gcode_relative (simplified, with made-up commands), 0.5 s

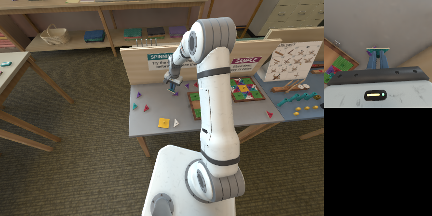R 571 244 78, 1 0 -100, 28 96 0, 9. Base. Camera -9 168 736, 52 14 -84, 25 -97 0

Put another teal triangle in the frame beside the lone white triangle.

G91 G1 X-5.1 Y-113.9 Z1.6 A-0.3 B0.3 C14.1 S0.0
